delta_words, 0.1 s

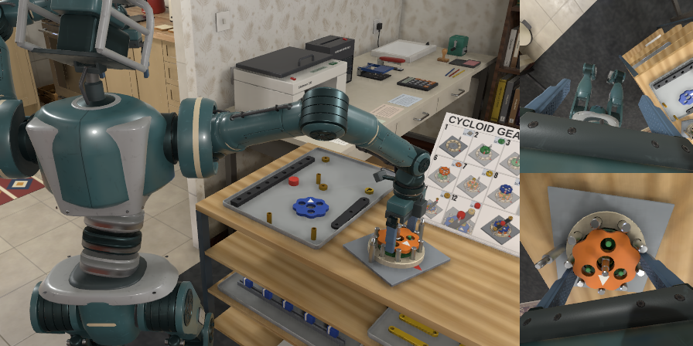R 333 721 1009, 0 100 0, 64 0 76, 101. L -375 408 1346, 0 100 0, 100 0 -2, 110. Base. Camera 780, -1 47 88, 100 1 0

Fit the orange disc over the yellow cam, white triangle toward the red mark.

R down 14 tipaway 0 close 10 L right 0 B500500500
